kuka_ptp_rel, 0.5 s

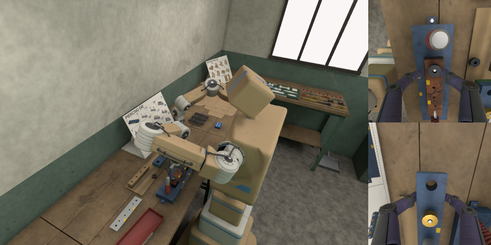R joints 104 0 -125 72 -61 22 -19, 450 -119 56, 0 -1 -100, -100 -6 0, 42, tips 0 -28 145, 0 31 146. L joints 107 21 -111 130 -68 1 21, 281 171 81, 1 0 -100, 100 7 1, 36, tips 0 30 147, 0 -23 147. Torso joints 498. Base. Camera -93 849 938, 39 -74 -55, -86 -50 7

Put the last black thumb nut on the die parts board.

R: GRIP(27.8)
L: PTP_REL {A1 -0.21, A2 0.71, A3 -0.40, A4 -2.47, A5 0.00, A6 0.53, A7 -3.08}
L: GRIP(32.0)
L: SET_thumb({thumb_x 0.0, thumb_y -1.2, thumb_z -0.1})
